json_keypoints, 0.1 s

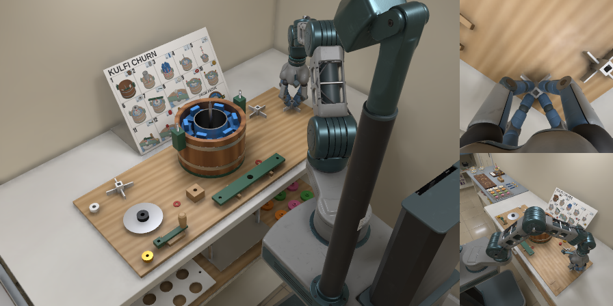R 586 -321 46, 0 0 -100, 100 5 0, 18, tips 0 -18 158, 19 0 157, 0 18 158, -19 0 158. Base. Camera -372 686 1039, 59 -44 -68, -60 -80 0
{"arm": {"points": [586.0, -321.0, 166.3, 567.6, -321.7, 46.3, 605.1, -320.0, 46.4], "thumb": [0.0, -18.3, 158.0], "index": [19.1, 0.0, 157.3], "middle": [0.0, 18.3, 158.1], "ring": [-19.4, 0.0, 157.5]}, "base": [0.0, 0.0, 0.000]}

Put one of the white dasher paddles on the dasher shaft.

{"arm": {"points": [586.2, -321.1, 165.6, 575.2, -321.4, 45.6, 597.6, -320.4, 45.7], "thumb": [0.0, -7.3, 152.0], "index": [3.1, 0.0, 148.3], "middle": [0.0, 0.3, 148.1], "ring": [-2.4, 0.0, 148.5]}}
